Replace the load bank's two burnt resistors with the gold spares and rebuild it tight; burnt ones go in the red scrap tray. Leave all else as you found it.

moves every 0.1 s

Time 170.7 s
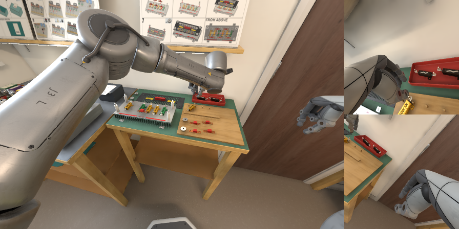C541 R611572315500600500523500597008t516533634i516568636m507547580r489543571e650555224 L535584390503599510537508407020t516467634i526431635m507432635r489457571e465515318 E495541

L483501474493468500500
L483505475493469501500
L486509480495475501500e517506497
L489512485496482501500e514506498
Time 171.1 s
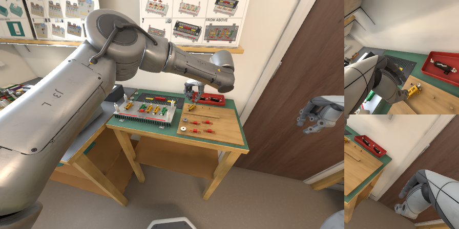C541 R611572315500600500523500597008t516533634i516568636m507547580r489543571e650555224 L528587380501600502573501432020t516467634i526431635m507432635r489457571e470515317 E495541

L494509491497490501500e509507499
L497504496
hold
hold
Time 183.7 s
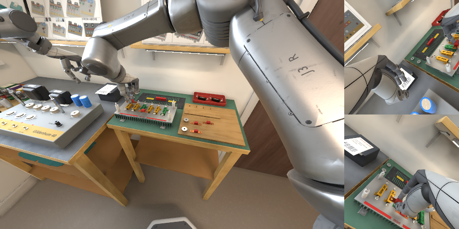C541 R452577364501600499523501597001t516537634i517561636m507549568r489547560e524499316 L392559382500600500445500416021t515468634i526431636m507430635r489456571e365513275 E495541

R483522506t501511497
R497516502t501511497
Rt501511497
Rt501511497
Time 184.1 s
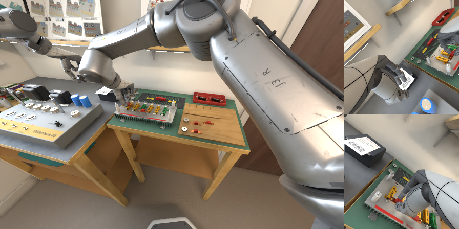C541 R445584366501600500523500597001t516537634i517561636m507549568r489547560e519504316 L392559382500600500445500416021t515468634i526431636m507430635r489456571e365513275 E495541

Rt501511496
R501500500t501511496
R501503500t501511496
R501506500t500511497
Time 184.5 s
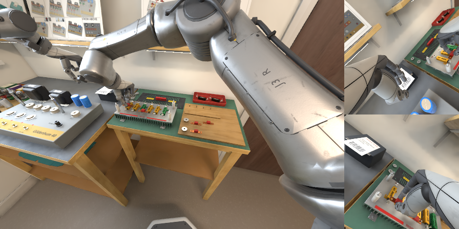C541 R445584366500600500523500597001t516537634i517561636m507549568r489547560e519504317 L392559382500600500445500416021t515468634i526431636m507430635r489456571e365513275 E495541

R502508500t500511497
R502509499t500511497
R501509499t500511497
R501507499t500508498i501492498
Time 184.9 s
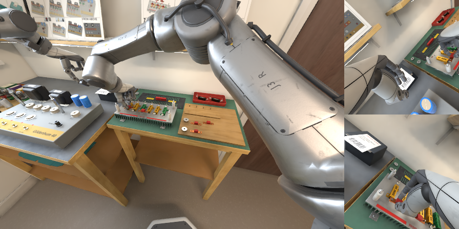C541 R445588366500600500523500597001t516537634i517561636m507549568r489547560e518506317 L392559382500600500445500416021t515468634i526431636m507430635r489456571e365513275 E495541

R502504499t500503499i500497499
R502502500t500499500i500500499
Ri500501500
R501499499i500501500
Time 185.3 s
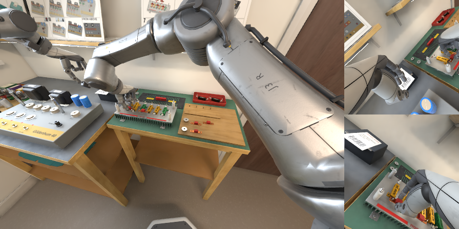C541 R445590367500600500523500597003t516535634i517562636m507549568r489547560e518507318 L392559382500600500445500416021t515468634i526431636m507430635r489456571e365513275 E495541

Rt500499500i500501500
Rt500497500i500503500
Rt499495500i499507500m500499503r500498503
Rm500499505r500497507
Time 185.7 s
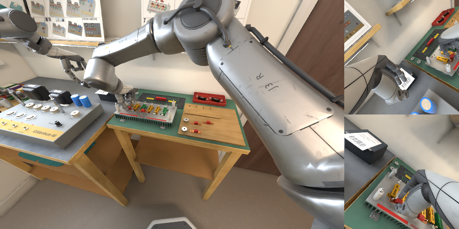C541 R445590366500600500523500597006t516534634i517565636m507549568r489547560e518507318 L392559382500600500445500416021t515468634i526431636m507430635r489456571e365513275 E495541

Rt500499500i499503500m500499508r500497507
R501498498t500501500r500499506
Rm499501504r500500504
Rm499500502r500500503
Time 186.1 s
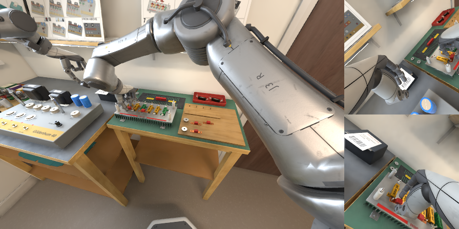C541 R445589366500600500523500597010t515532634i516569636m507548576r489544570e518507318 L392559382500600500445500416021t515468634i526431636m507430635r489456571e365513275 E495541

R502499499m500500502
Rm500500502
Rm500500502r500500501
R501497499m500500502
R501488499m500500502
R502475499
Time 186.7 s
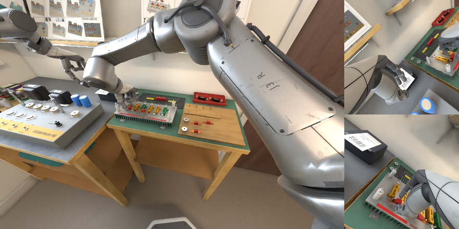C541 R445588366500600500523500597010t515532634i516569636m507547580r489544571e518506317 L392559382500600500445500416021t515468634i526431636m507430635r489456571e365513275 E495541

R513467497t500501500i500499500
R532468494
R550476491 L502498499
R560487490499499500500e552474500
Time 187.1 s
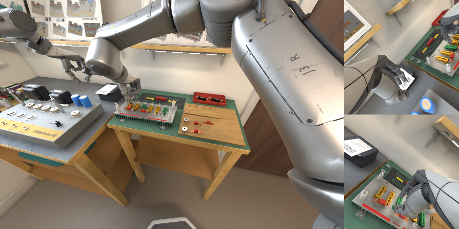C541 R453577365500600501523499597009t516533634i516569636m507547580r489544572e531496316 L392559382500600500445500416021t515468634i526431636m507430635r489456571e366513275 E495541

R564496490499499500500
R566499489
R566500489
R566500489499499499500
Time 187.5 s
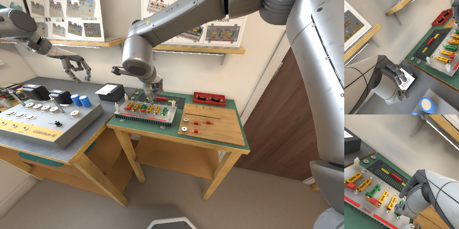C541 R482575360499600501522500598008t516533634i516568636m507547580r489544572e554487315 L392559382500600500445500416021t515468634i526431636m507430635r489456571e365513275 E495541

R566500489e557491490
R567500489e557493486
R566499489500499499500e558497484
R566500489e560502482
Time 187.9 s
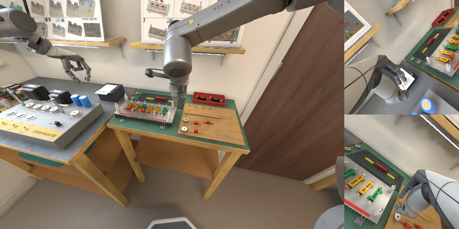C541 R508575356499600500520500598008t516533634i516568636m507547580r489544572e578484309 L392559382500600500445500416021t515468634i526431636m507430635r489456571e365513275 E495541

R566502489e560505479
R566505489e560509476
R563513490499499500500e555514478
R556524491
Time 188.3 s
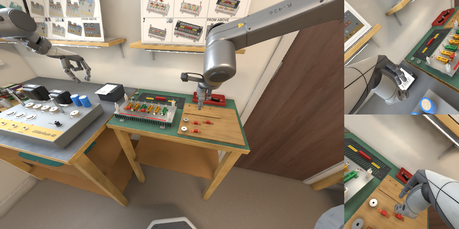C541 R534577352499600500519500598008t516533634i516568636m507547580r489544572e603487299 L392559382500600500445500416021t515468634i526431636m507430635r489456571e365513275 E495541

R542531493
R524532495500500499500
R510523497
R502511498
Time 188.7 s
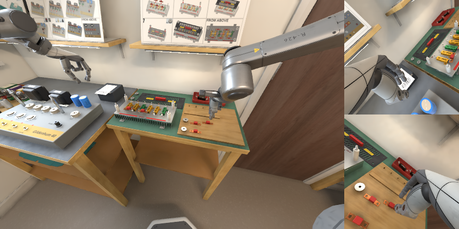C541 R546590351499600500518500598008t516533634i516568636m507547580r489544572e611494298 L392559382500600500445500416021t515468634i526431636m507430635r489456571e364513275 E495541

hold
R501499499
hold
R500504500500501500500
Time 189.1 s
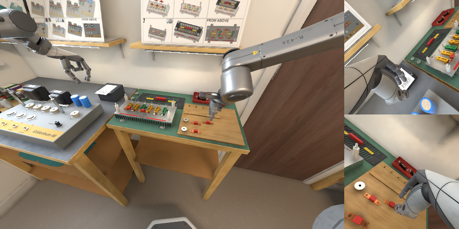C541 R546590351500600500518500598008t516533634i516568636m507547580r489544572e612494299 L392559382500600500445500416021t515468634i526431636m507430635r489456571e365513275 E495541

R498513501500502500500
R498519501
R500520500e490506513
R501516499t500503500i500495500e492505510
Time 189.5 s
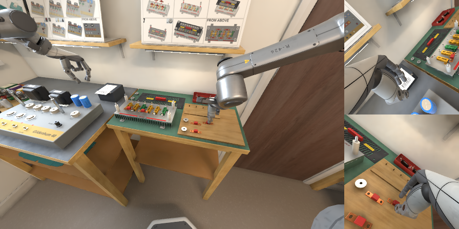C541 R545597351500600500520500598008t516533634i516568636m507547580r489544572e608496303 L392559382500600500445500416021t515468634i526431636m507430635r489456571e365513275 E495541

R501510499t501504500i501494500
R500505499t501504500i501493499
R500502499t501504500i501493499
Rt500499500i500498500
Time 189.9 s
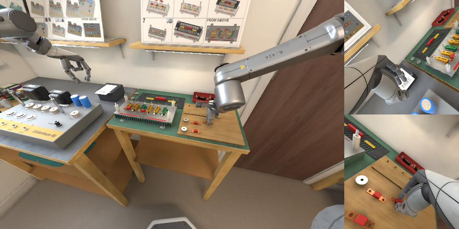C541 R545600351500600500520500598002t516536634i517563636m507547580r489544572e607497305 L392559382500600500445500416021t515468634i526431636m507430635r489456571e365513275 E495541

Rt500504499i500495499m500500499r500500499
Rt501509497i502491497m500500496r500500497
Rt501512496i502489496
Rt501511496m500500497r500500497
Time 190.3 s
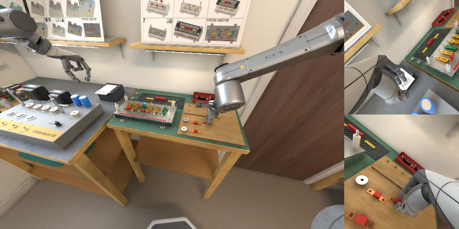C541 R545600351500600500520500598001t516537634i518561636m507547578r489544569e607497305 L392559382500600500445500416021t515468634i526431636m507430635r489456571e365513275 E495541

Rt501512497i501489496m500500497r500500497
R500500499t501512497m500500497r500500497
Rt501512497i502489496m500500497r500500497
Rt501511497m500500497r500501497
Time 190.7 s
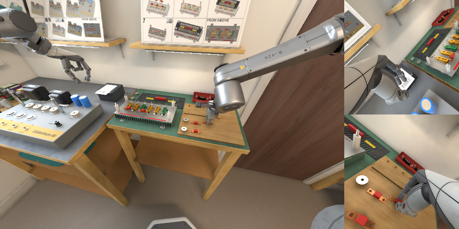C541 R545600351500600500520500598001t516537634i517561635m507548574r489544565e607497305 L392559382500600500445500416021t515468634i526431636m507430635r489456571e365513275 E495541

R501500500
Rt501512496m500500497r500501497
R501498499t501512496m500500497
R501495499
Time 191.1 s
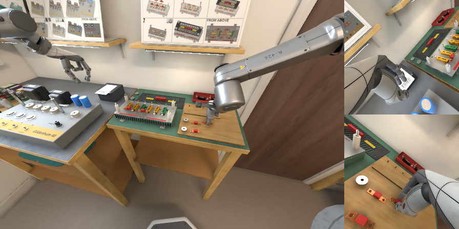C541 R545600351500600500520500598001t516537634i518560635m507548571r489545562e607497305 L392559382500600500445500416021t515468634i526431636m507430635r489456571e365513275 E495541

R499482500t501511497m500501498r500501499
R495467501
R484454504
R472450509500501500500t501512496r500501499e481479496
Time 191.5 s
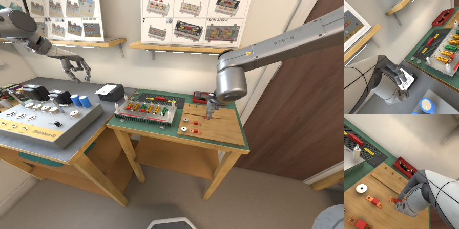C541 R542588352500600500520500598001t516537634i518561635m507549568r489546561e607493301 L392559382500600500445500416021t515468634i526431636m507430635r489456571e364513275 E495541

R456458515e463480509
R445472518e451486520
R439486520e443494526
R437494521e439500528
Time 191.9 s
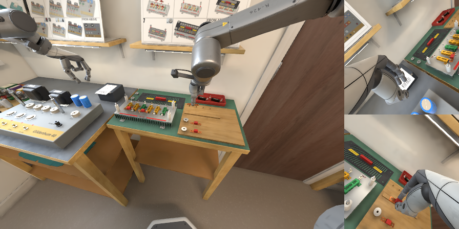C541 R522576359500600500521500598001t516537634i517561635m507549568r489547560e590486306 L392559382500600500445500416021t515468634i526431636m507430635r489456571e365513275 E495541

R437498521e439505527
R437499521501501501500e439509524
R437500521e439513521
R438500521e441517518
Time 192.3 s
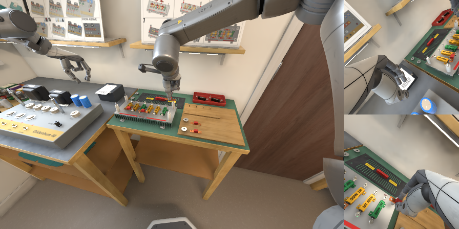C541 R495575368501600499522501598001t516537634i517561635m507549568r489547560e564489316 L392559382500600500445500416021t515468634i526431636m507430635r489456571e365513275 E495541

R437499522e441521515
R438501522e440525512
R440505521
R446510519501501501500
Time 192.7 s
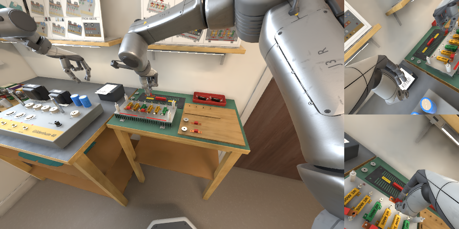C541 R469576377501600499522501598001t516537634i517561635m507549568r489547560e541497320 L392559382500600500445500416021t515468634i526431636m507430635r489456571e365513275 E495541

R464518513
R483522506
R497515502
R502505500
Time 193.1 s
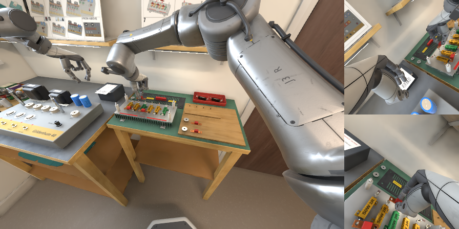C542 R459583381500600499523501597001t516537634i517561635m507549568r489547560e530506322 L392559382500600500445500416021t515468634i526431636m507430635r489456571e365513275 E495541

hold
hold
R501503500500502500500
R501507501500503500500
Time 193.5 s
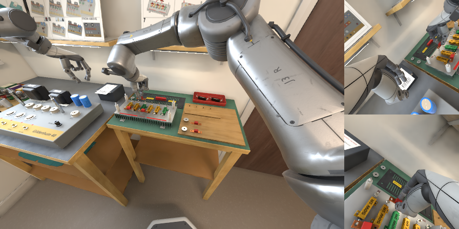C541 R459583381500600500523500597001t516537634i517561635m507549568r489547560e530506322 L392559382500600500445500416021t515468634i526431636m507430635r489456571e365513275 E495541

R502510500
R502510500
R502509499
R501507499t501509498i501492498
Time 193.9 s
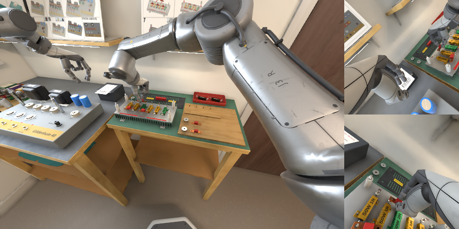C541 R459588382500600499526500597001t516537634i518561635m507549568r489547560e529508323 L392559382500600500445500416021t515468634i526431636m507430635r489456571e365513275 E495541

R501504499t500503499i500497499
Rt500499500i500500499
Ri500500499
Rt500499500i500501500
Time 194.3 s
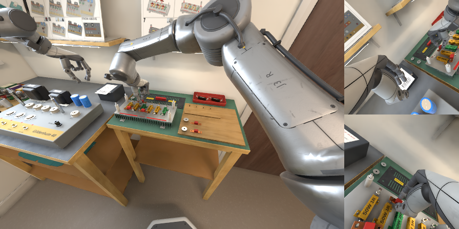C541 R459589382500600500526500597003t516535634i517562635m507549568r489547560e528509323 L392559382500600500445500416021t515468634i526431636m507430635r489456571e365513275 E495541

R501500499
Rt500498499i500503500
Rt499495500i499506500m500499503r500499503
Ri499506500m500498505r500497506
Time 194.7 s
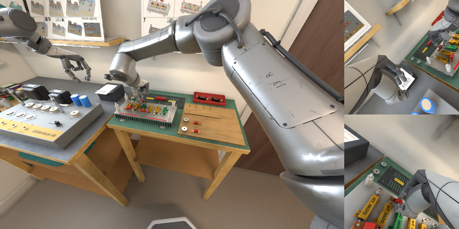C541 R459589382500600500526500597006t516534634i517564635m507549568r489547560e528509323 L392559382500600500445500416021t515468634i526431636m507430635r489456571e365513275 E495541

Rt499498500m500497505r500497507
R501498499t500501500m500500506r500498507
R501496499m500500505r500500505
R502484498m499501505
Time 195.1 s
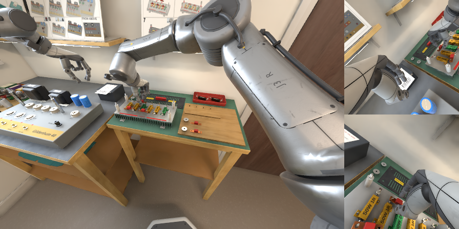C541 R459589382500600500526500597010t515532634i516569635m507547576r489543570e528509323 L392559382500600500445500416021t515468634i526431636m507430635r489456571e365513275 E495541

R503470497i500499500m499500504r500500502
R517464489t500501500i500498500r500500501
R535469477t501506499i501494499m500500499r500500499
R550480468500499500500t500501500i500499500m500501500r501500500e548465490
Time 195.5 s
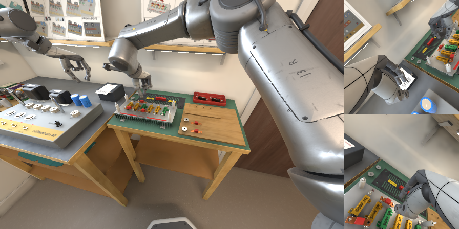C542 R465577377500600500526500597006t516534634i517567635m506547580r489544571e537499320 L392559382500600500445500416021t515468634i526431636m507430635r489456571e366513275 E495541

R558491463500498500500r500500501e553468489
R560498461499498500500m500500501r500500501e555475488
R561500461499498500500e555480486
R560499460499498499500i500501500
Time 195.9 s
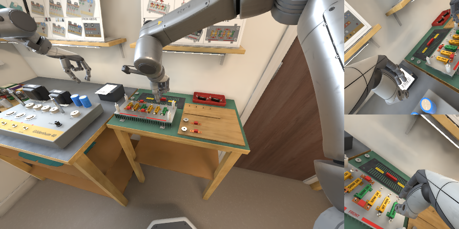C541 R488575362499600501523499597007t516533634i517567636m507547580r489544572e559487314 L392559382500600500445500416021t515468634i526431636m507430635r489456571e365513275 E495541

R561499460
R561501460499499499500
R561503461499498499500
R556513463e547500482
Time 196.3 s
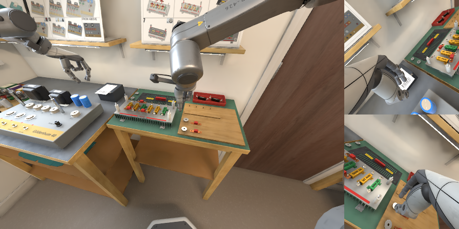C541 R513576347499600501520499598007t516533634i517568635m507547580r489544572e583482306 L392559382500600500445500416021t515468634i526431636m507430635r489456571e365513275 E495541

R551526467499499499500e537505488
R536533476499499499500
R520534486
R508524494
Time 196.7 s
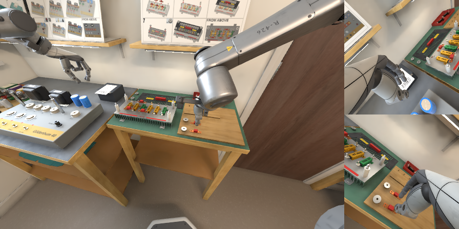C541 R527587337499600501518499598007t516533634i517568635m507547580r489544572e592485304 L392559382500600500445500416021t515468634i526431636m507430635r489456571e365513276 E495541

hold
R501501499
hold
hold
